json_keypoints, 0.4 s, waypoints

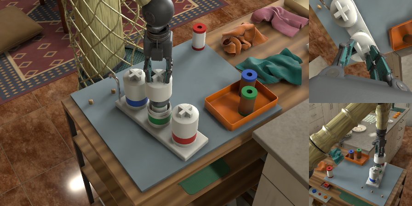R 686 -571 1056, -1 0 -100, 85 52 -1, 44. Camera 1243 -1318 1940, -41 53 -74, 81 59 -2
{"arm": {"points": [687.4, -571.1, 1175.9, 659.0, -588.1, 1056.2, 713.8, -554.7, 1055.7]}}

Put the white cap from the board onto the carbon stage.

{"arm": {"points": [686.1, -567.2, 1161.9, 664.5, -582.5, 1041.9, 707.2, -551.1, 1042.0]}}
